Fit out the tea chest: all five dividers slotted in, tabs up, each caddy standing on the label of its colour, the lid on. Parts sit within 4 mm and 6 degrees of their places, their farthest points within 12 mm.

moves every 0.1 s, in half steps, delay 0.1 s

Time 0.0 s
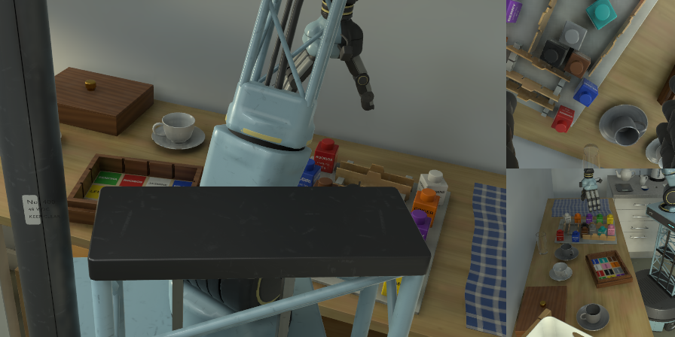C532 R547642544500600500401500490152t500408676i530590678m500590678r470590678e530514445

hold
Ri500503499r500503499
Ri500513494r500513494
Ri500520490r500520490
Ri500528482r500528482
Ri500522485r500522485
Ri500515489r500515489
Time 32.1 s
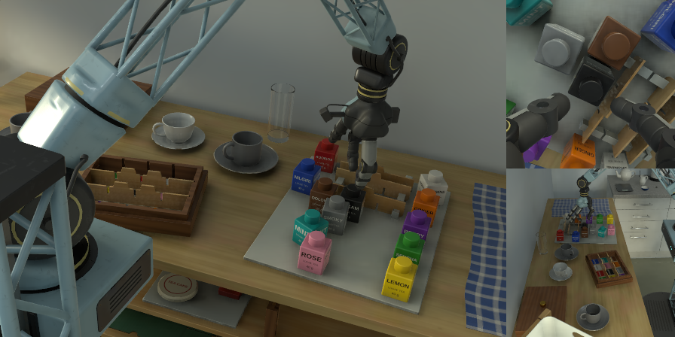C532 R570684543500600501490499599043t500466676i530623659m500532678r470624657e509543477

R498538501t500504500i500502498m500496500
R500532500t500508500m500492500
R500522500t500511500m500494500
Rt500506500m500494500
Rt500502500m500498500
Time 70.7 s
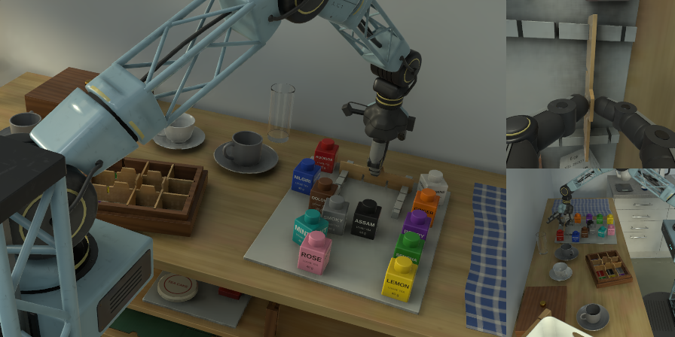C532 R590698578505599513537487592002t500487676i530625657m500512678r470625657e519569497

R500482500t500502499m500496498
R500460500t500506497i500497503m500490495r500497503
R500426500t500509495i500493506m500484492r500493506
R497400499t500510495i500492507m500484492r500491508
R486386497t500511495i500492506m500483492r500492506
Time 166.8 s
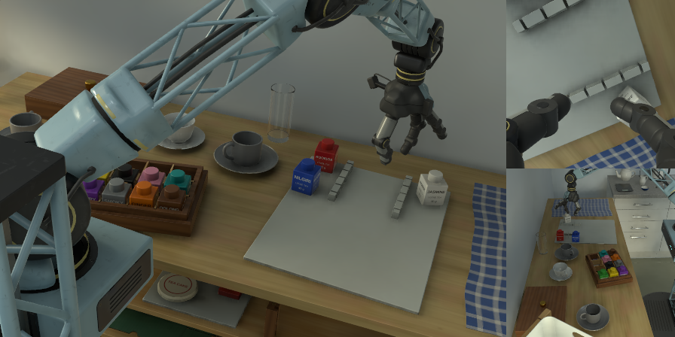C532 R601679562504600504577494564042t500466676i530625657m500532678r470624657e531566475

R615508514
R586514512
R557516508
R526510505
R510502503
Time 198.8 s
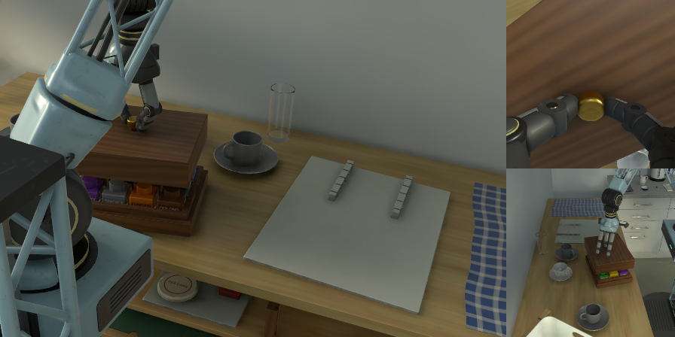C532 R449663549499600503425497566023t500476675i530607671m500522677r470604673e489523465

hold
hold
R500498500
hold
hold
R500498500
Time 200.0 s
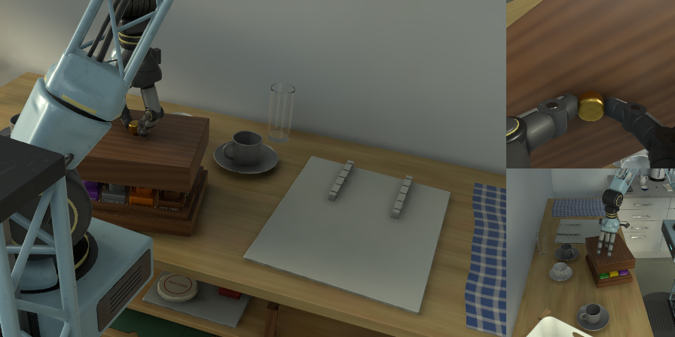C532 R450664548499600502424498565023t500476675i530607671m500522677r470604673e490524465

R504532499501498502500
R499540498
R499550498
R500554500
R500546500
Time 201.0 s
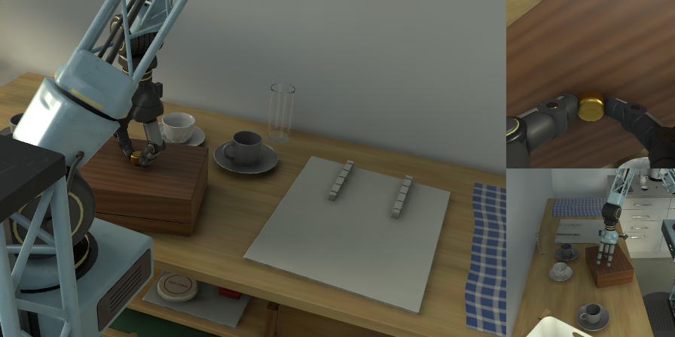C532 R450684548498600502424497565023t500476675i530607671m500522677r470604673e494531478

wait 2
R500502500t500514495m500477491r500501499
R500500500t500505499i500501500m500492498r500501500
Rt500499500m500500501
Rm500501500
Rt500499500r500499501
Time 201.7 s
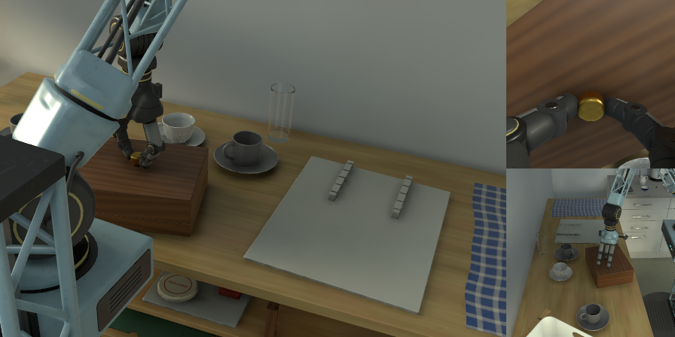C532 R450683548498600502424497565026t500475675i530607671m500524678r470605672e494531478

R500498500i500499501m500500499
R500484500t500497499i500498502m500502499
R501468497t500499499i500499501m500500499
R500442494t500495500i500502498m500504500r500502498
R499420487t500492501i500510493m500508501r500511492
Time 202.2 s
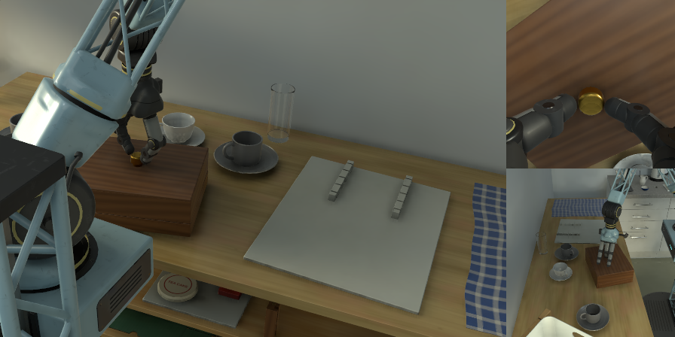C532 R450678548498600502424497565030t500472675i530607671m500525677r470604673e492528473

R496410474t500489501i500507495m500511501r500510493e477456419
R495416459t500487501i500515489m500513501r500512491e473456412
R494430451t500487500i500510492m500513500r500512491e470460415
R493442449t500486500m500513500r500510492e466464423
R493452449t500490500i500506495r500507494e450462427
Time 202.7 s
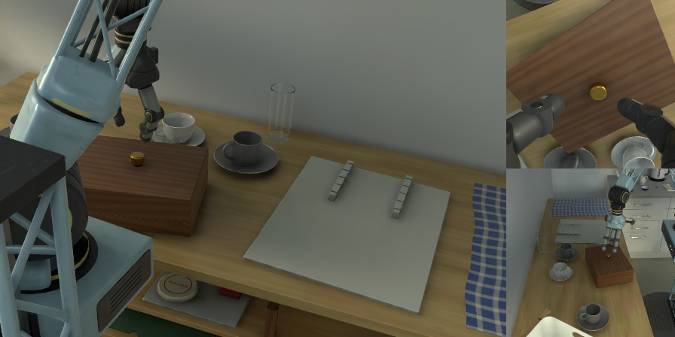C532 R449658538498600503424497565064t500456676i530620661m500543678r470622660e484517452

R495462455e437464436
R495470465e445472451
R498484479r500503497
R502494493i500501499
hold
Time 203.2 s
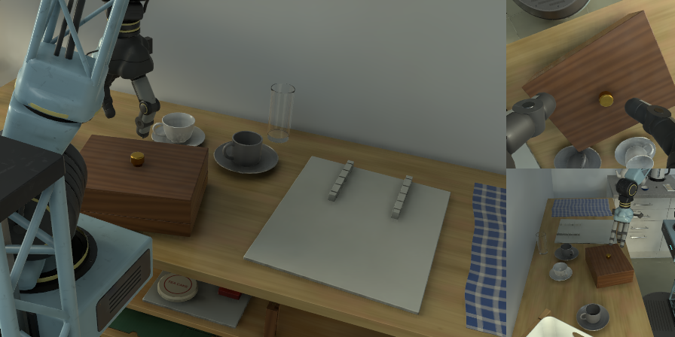C532 R448652531498600502424497565074t500450676i530624657m500548678r470622660e474511441

hold
hold
hold
hold
hold
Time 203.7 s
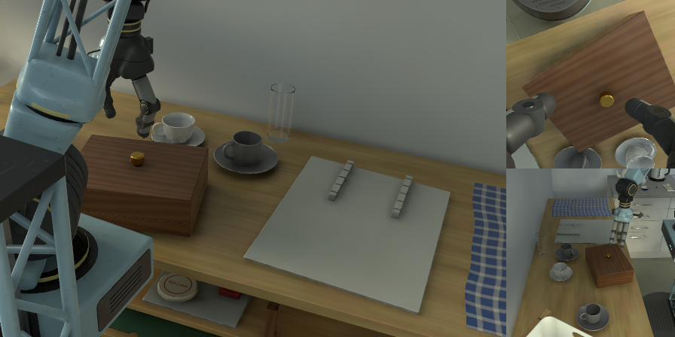C532 R448652531498600502424497565074t500450676i530625657m500548678r470622659e474511441

hold
hold
hold
hold
hold
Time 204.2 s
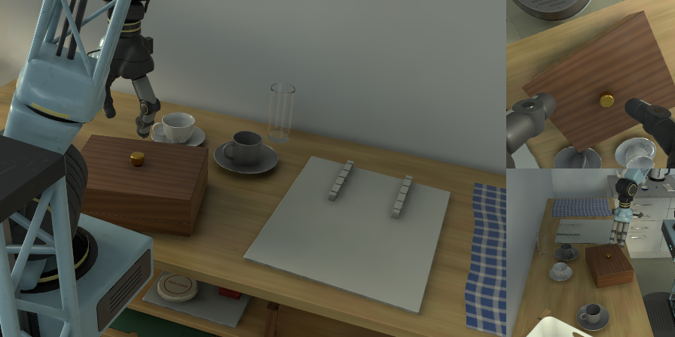C532 R448652531498600502424497565074t500450676i530625657m500548678r470622659e474511441

hold
hold
hold
hold
hold
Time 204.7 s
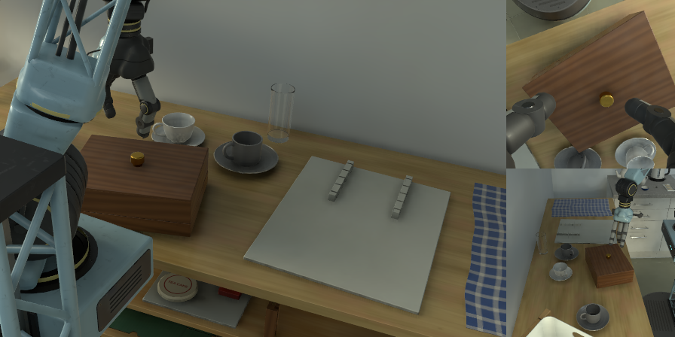C532 R448652531498600502424497565074t500450676i530625657m500548678r470622659e474511441

done
